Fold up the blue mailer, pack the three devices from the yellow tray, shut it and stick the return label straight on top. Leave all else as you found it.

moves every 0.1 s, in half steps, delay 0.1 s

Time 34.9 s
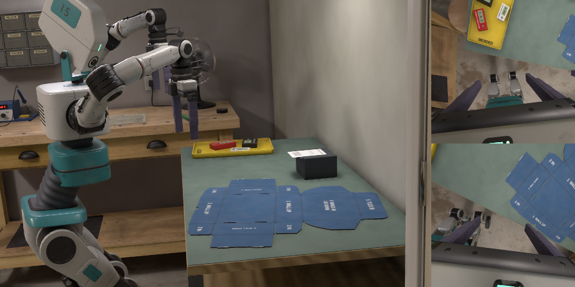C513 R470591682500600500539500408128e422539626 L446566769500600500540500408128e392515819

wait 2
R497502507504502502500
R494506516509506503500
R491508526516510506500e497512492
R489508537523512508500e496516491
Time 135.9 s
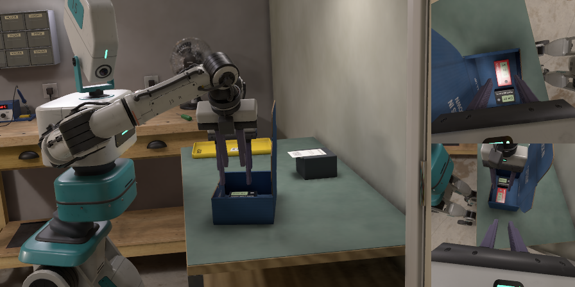C513 R504586569507586550599500486029e429553526 L506611620501600500401501514061e482548691

L515494616e511492614
L514500619e504498614
L513502617e496502607
L513502617501500502503e488504603
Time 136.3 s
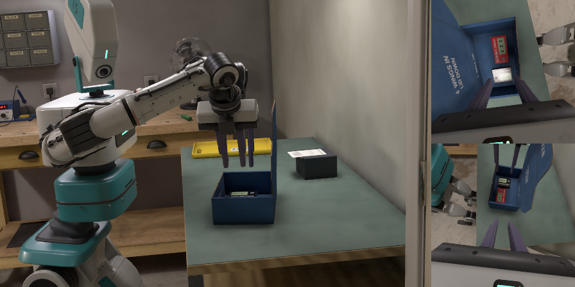C513 R504586569507586550599500486029e430553526 L509608643501600500401501514061e484545715

L510502617e482508600
L506502618501502502505e473510599
L504502619e467512596
L501502618503502501508e462516592
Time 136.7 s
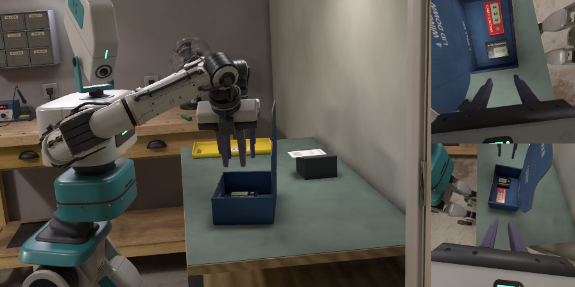C513 R504586569507586550599500486029e429553526 L512608669500600499401500515061e481546738

L501502618e457518586
L501502618501502502503e453518579
L501502618e449520574
L503502617500500500503e448520565
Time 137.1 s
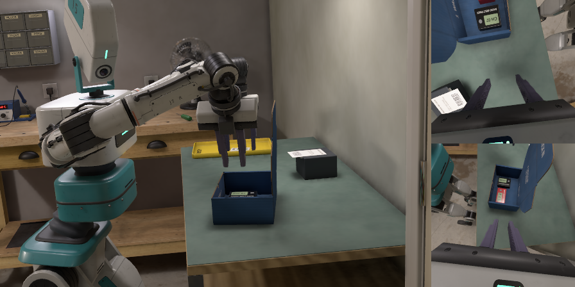C513 R504586569507586550599500486029e429553526 L513608696500600499401500516072e471550758

L503502617502502499500
L502502615
L500502616
L501502618501502502505
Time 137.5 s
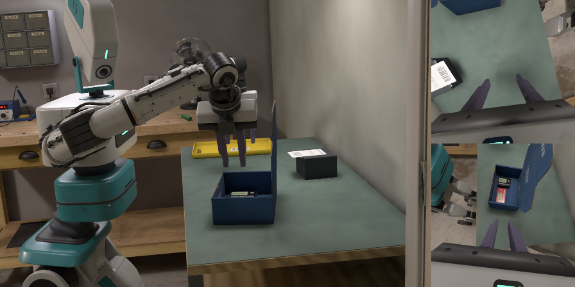C513 R504586569507586550599500486029e429553526 L514609722501600499402501517075e459556772

L503502617
L503502617503502501503e459512526
L501502618e462510522
L501502618502500499503e466512518
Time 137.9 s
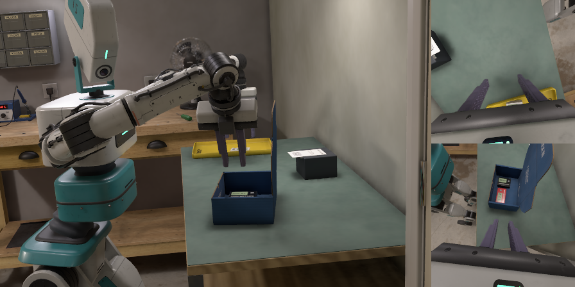C513 R504586569507586550599500486029e429553526 L515609748500600499402500519083e449561780

L503502617502502499500
L503502617502502499503
L503502617
L503502610503502501500
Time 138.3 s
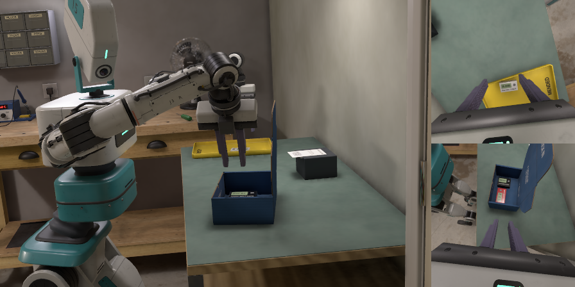C513 R504586569507586550599500486029e429553526 L516610775500600499402500520089e444563783

L502500567
L502500520
hold
hold
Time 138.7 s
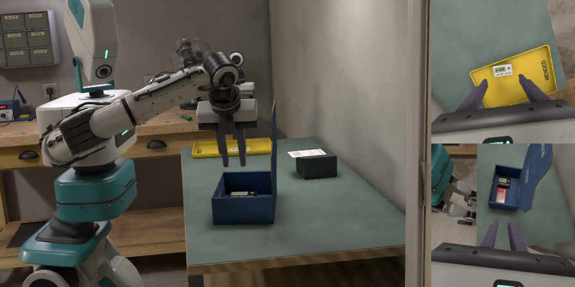C513 R504586569507586550599500486029e429553526 L516610790500600500402500521089e444563783

hold
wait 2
L502498499
hold
L502500499
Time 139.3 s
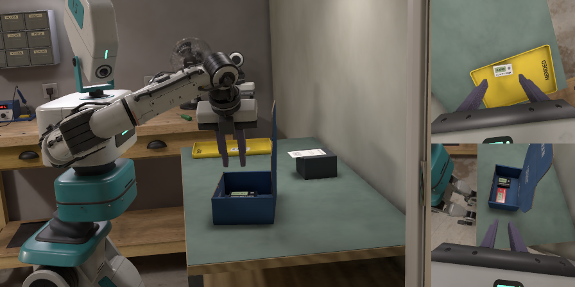C513 R504586569507586550599500486029e429553526 L516610790500600500402500521089e444563783

hold
hold
L500534500500498500503
L500568500
L499580503
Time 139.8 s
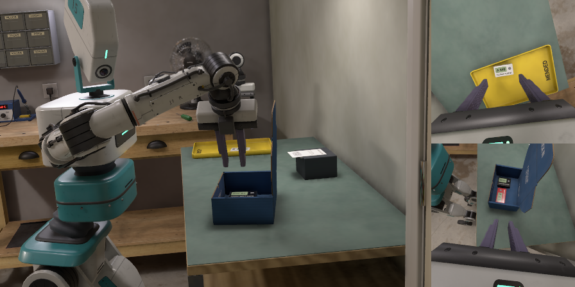C513 R504586569507586550599500486029e429553526 L516613790500600500402500520089e444564783

L501574502
L500556500
L500536500
L500528500
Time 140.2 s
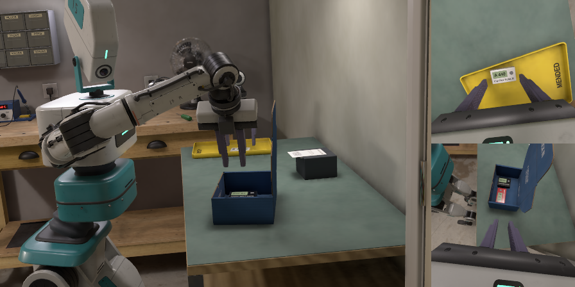C513 R504586569507586550599500486029e429553526 L516629790500600500402500520092e442569785

L500524500e493498500
L500516500
hold
hold
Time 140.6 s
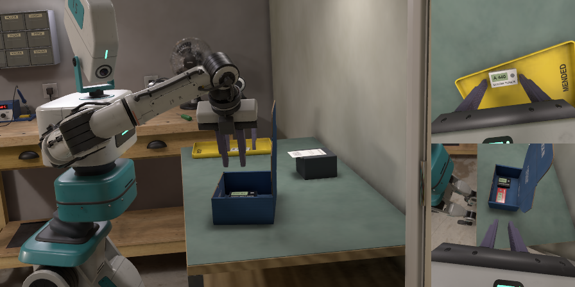C513 R504586569507586550599500486029e429553526 L516634790500600500402500520092e441569785

L500498500500500500496
hold
hold
hold
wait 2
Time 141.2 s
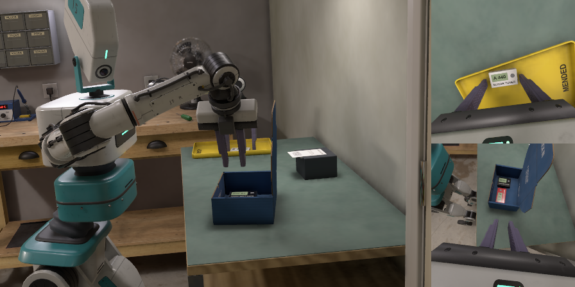C513 R504586569507586550599500486029e429553526 L516634790500600500402500520088e442569785

L500500500500500500496
hold
L500500500500500500496
hold
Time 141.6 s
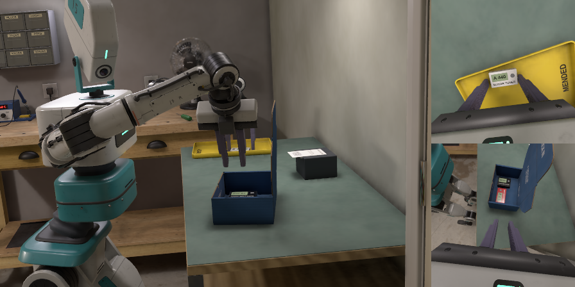C513 R504586569507586550599500486029e429553526 L516634790500600500402500520080e442569785

L500500500500500500496
hold
L500500500500500500496
hold
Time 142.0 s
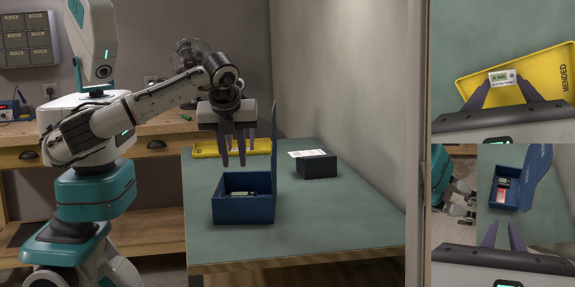C513 R504586569507586550599500486029e429553526 L516634790500600500402500520075e442569785

L500500500500500500496
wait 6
L500448500
L499396496500498500500
L500388471500488500500
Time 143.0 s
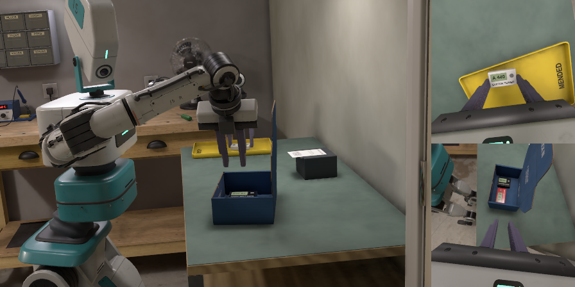C513 R505586569507586550599500486029e429553526 L517626790500600500402500520074e442568785

L501410441500478500500
L503446410500468500500
L502480387498460501500e516484491
L502498377498456501500e519484489
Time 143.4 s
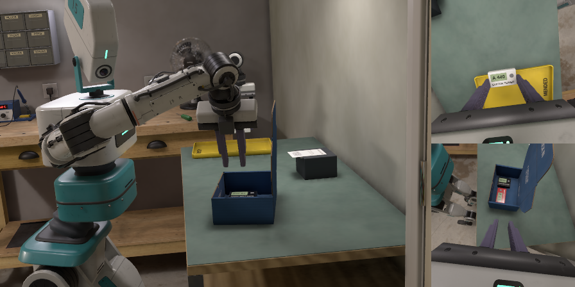C513 R504586569507586550599500486029e430553526 L517609774501600501400501500074e444564783

L504500376498456501500e526484485
L504502376497456502500
L504502376497456499500
L504502376497456499500
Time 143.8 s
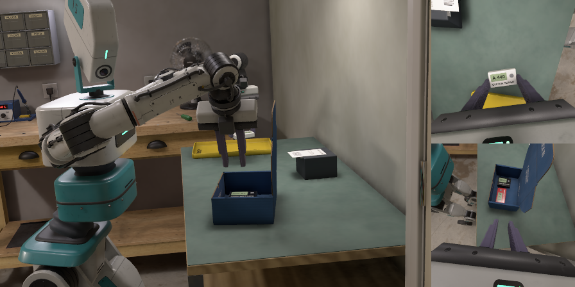C513 R504586569507586550599500486029e430553526 L517609747500600501406501467074e450560780

R500500500 L504500376498454501500e549474461
L504500376498454501500e553472454
L504500376497456499500e554474448
L502500377497456499500e554476441
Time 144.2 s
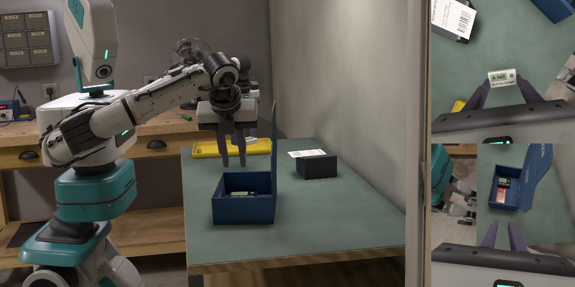C513 R505586569507586550599500486029e430553526 L517609720500600501423501437074e461555771

L503500378498454501500e554476434
L503500378498454501500e551474426
L503500378499456498500
L505498377499456498500
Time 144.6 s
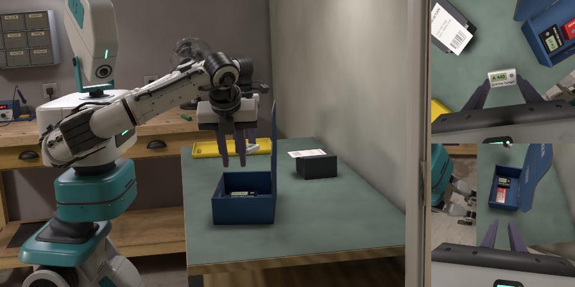C513 R505586569507586550599500486029e430553526 L517609692499600501449500414074e473549755

L505498377497456499500
L502500377497460499500e534484401
L503502378499466498500e526486397
L506504379499478498500e521494393
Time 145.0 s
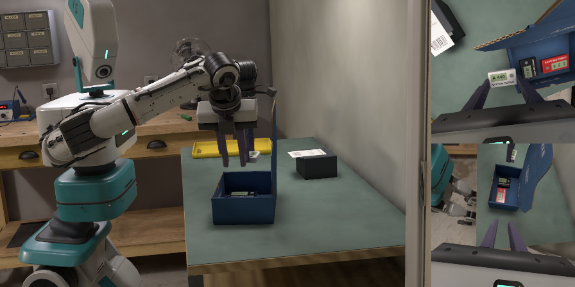C513 R505586569507586550599500486029e430553526 L517609665500600501478500402074e482545734

L505506377499490498500e515502388
L505506377499496498500e507510383
L506506379e499518379
L506508379e486520374
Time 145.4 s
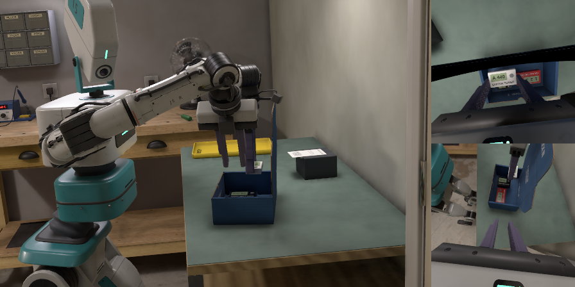C513 R504586569507586550599500486029e430553526 L518610637500600501486501401074e484546707

L506506386
L504504432
L502502479
hold
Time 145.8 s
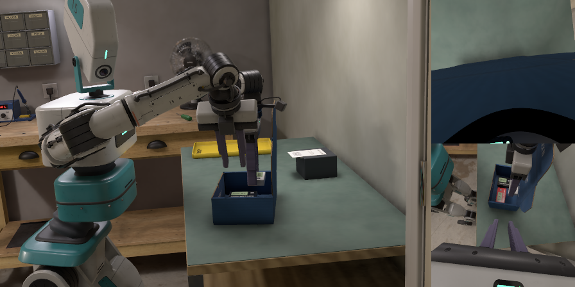C513 R504586569507586550599500486029e430553526 L518612618500600501486501401074e480550682

hold
hold
hold
L501530502
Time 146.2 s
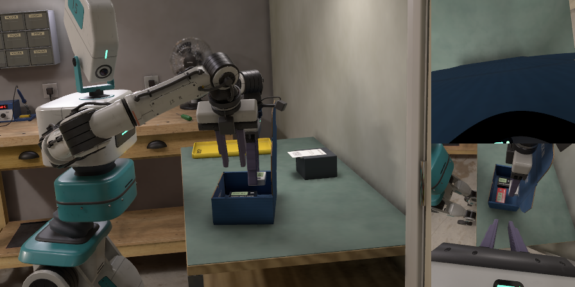C513 R504586569507586550599500486029e430553526 L518612618500600500486500401074e480550683

L503562501
L503576501
L500572500e509526506
L500552500
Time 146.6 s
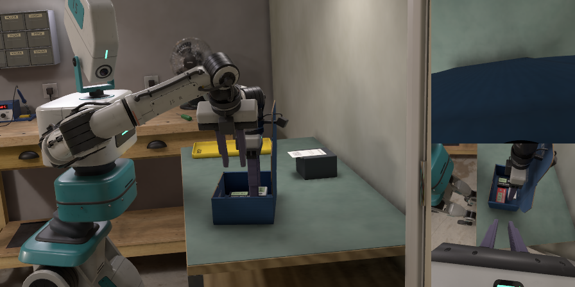C513 R505586569507586550599500486029e430553526 L518625618500600500486500401074e482556684

L500534500
L500528500
L500524500500500500510
L500514500500500500507
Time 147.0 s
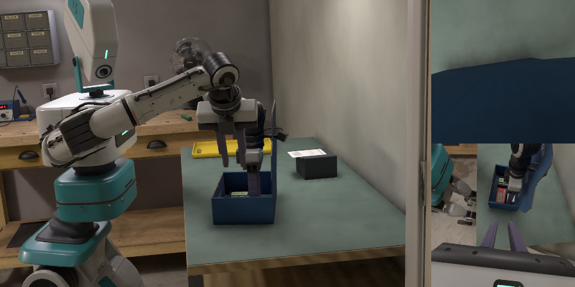C513 R504586569507586550599500486029e429553526 L518633618500600500486500401074e483560684

hold
hold
hold
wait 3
L500452500
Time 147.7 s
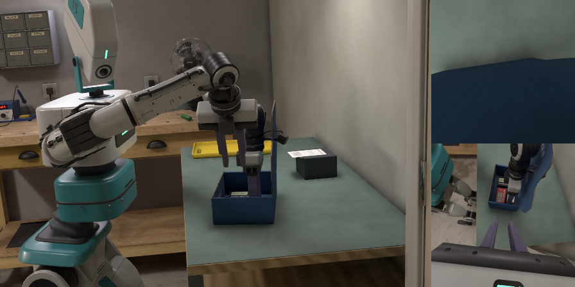C513 R504586569507586550599500486029e430553526 L518634618500600500486500401081e483561684

L500402500500498500496
L497380502499498498500
L495380506500500493473e482434505
L490380514498500480500e482416534
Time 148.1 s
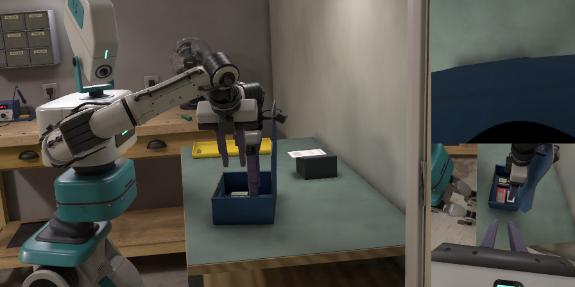C513 R504586569507586550599500486029e430553526 L518617618501600500486500401081e481553684

R502498503 L482382523497500468460e479408565
R516490513504500499500 L477384530495500462465e471408574
R534480525510500500500 L477384530495500457465e462414568
R542478529513500501500 L484384526495500457500e454424556
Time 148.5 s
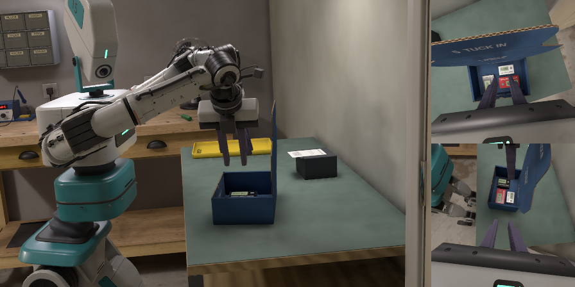C513 R506585571507586551599500486029e431552527 L515590623523597497486500401027e476533696

R542478529513500498500 L499386520496500459494e454436539
R542476529513502498500 L538404503496500466500e469464507
R542476529513502498500 L579424484498500472500e487490477
R544478528514500500500 L602436476498500477500e496504456
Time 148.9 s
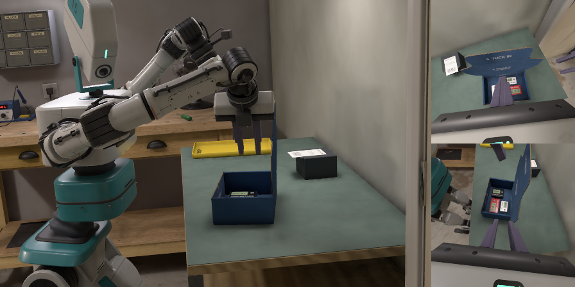C513 R515579577508580560599501486029e440551533 L516565627552585492486499401000e468520705

R542478529514500500500 L597444472498500480500e499510452
R540476530513500498500 L559468483498500487500e500508468
R539478529513500498500 L521490495
R523486518
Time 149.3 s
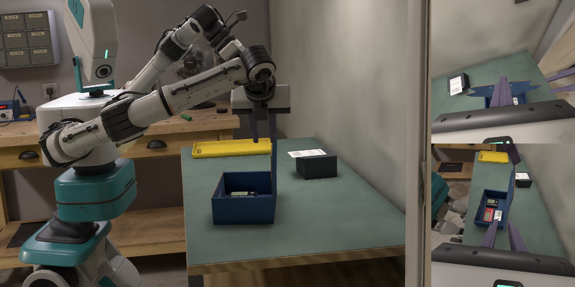C513 R525574583508573568599502486029e449550541 L534554621563577491487500401000e467521696

R508496504502502499500
L499502498
hold
hold
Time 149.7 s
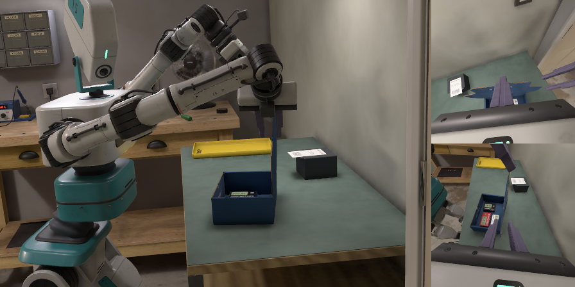C513 R528572585509571570599502486029e452550544 L535554621564576491486500401000e467521696

hold
R502522523 L506512498
R505546545 L513522498
R506556551 L518526497
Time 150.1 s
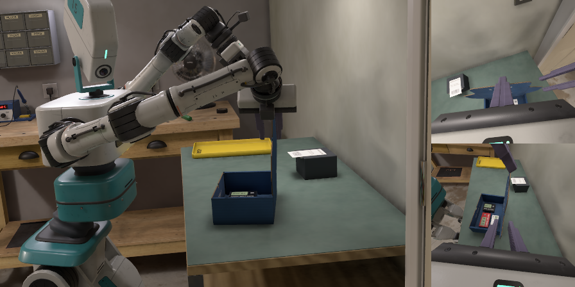C513 R528576589509571570599502486029e451551543 L536555621564576491486500401000e467521696

R505554553e500516493 L518524497
R504552551e499514496 L515524497
R504548548e504516499 L515522497
R503530529 L510514498
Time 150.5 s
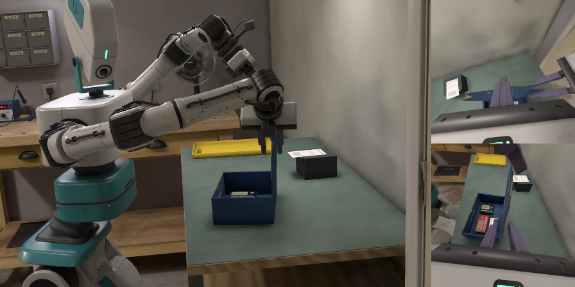C513 R530588600509571570599502486029e451555541 L539561621564577491486500401000e470524695

hold
hold
R499498498499500498492
hold
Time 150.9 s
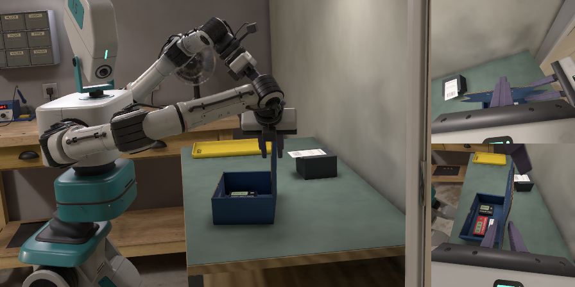C513 R530590603509571570599502486029e452557541 L540562620564576491486500401000e470525695

R500500500
hold
R500500500500500500492
hold
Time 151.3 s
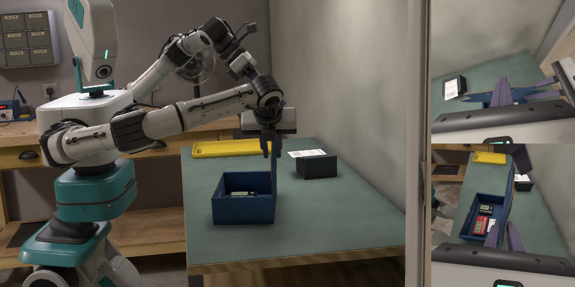C513 R530590603509571570599501486013e451557541 L540562620564576491486500401000e470525695

R500500500500500500495
hold
R500500500500500500497
hold
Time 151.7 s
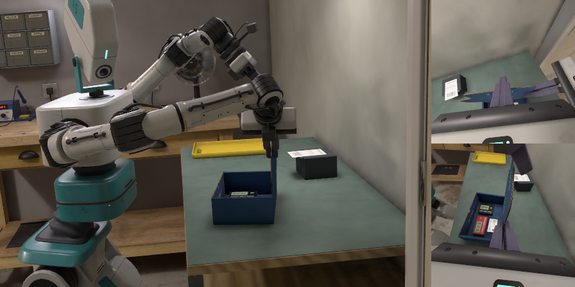C513 R530590603509571570599501486002e451557541 L540562620564576491486500401000e470525695

L496502501
L475508503
R500500500502500499497 L455514505
L446520506
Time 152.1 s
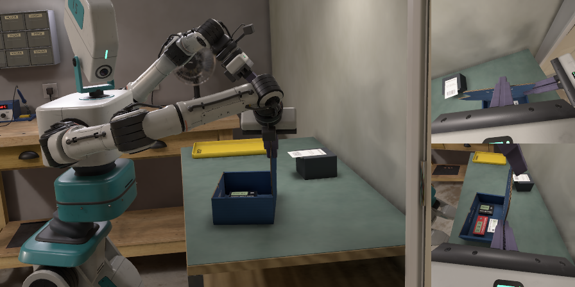C513 R530590603509571570599502486002e452557541 L537563621564576491487500401000e470524697

L446532506e493484525
L453548506e495490521
L462556505e502500513
R504500499501500502500 L478562503e507508507
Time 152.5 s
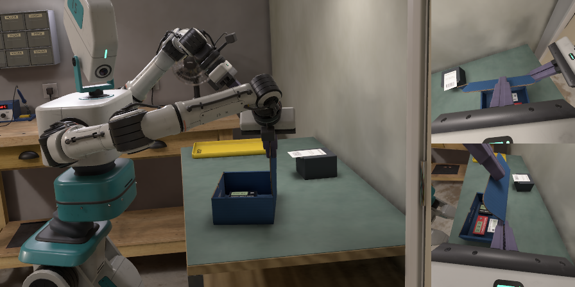C513 R529590603509571570599501486002e451557541 L526569623565575491487500401000e469521702

L488566501
L506566498
L517554496
L506506498
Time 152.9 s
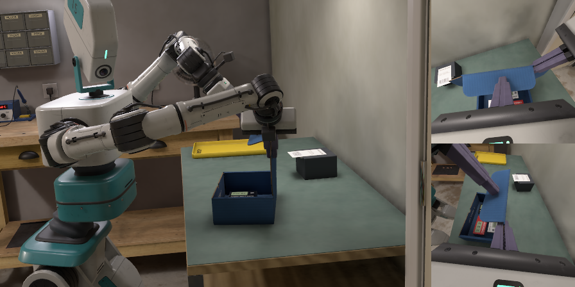C513 R530590603509571570599502486002e452557541 L525581623565576491487500401000e471523703

L493456500
L502430499e483480497
L518432497e486484490
L516458499
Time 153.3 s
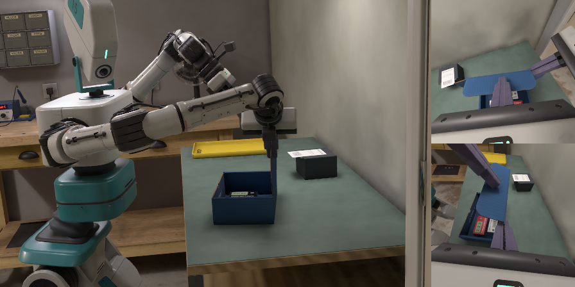C513 R530590603509571570599502486002e452557541 L526571623564576491487500401000e470522703

L507486500
L502498499
hold
R500500500502500499520 L501500509
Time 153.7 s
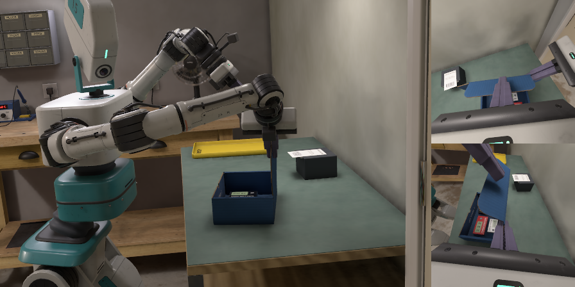C513 R530590603509571570599502486002e452556541 L527568622564577491486500401000e469521702

L508496553
L516492601
R499500503500500500500 L519490623e494500614
L518492624501502502500e485504612
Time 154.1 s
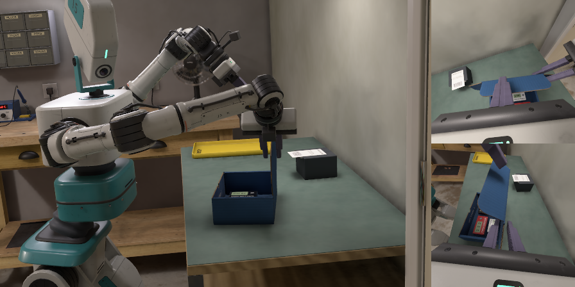C513 R530590603509571570599501486022e451557541 L530567637564576491486500401000e470521713

R500500500 L517494620501506502500e486516610
L519496611504512502510e485526605
L515506582509534506508e490538592
R499502496497500499500 L510518546511554509511e500548573
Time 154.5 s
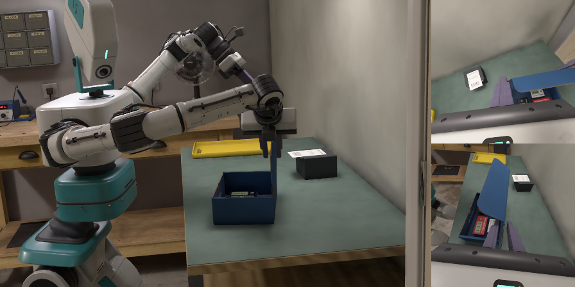C513 R530590603509571570599501486022e451557541 L534566663562577487477501403000e467525739

R498506480486500500500 L510522525511562509500e506550551
R495510462472500502500 L509524513511564509515e512546531
R493514454466500504500 L507524507513566508500e519540514
R493514451465500505500 L508522504513566508505e523534498
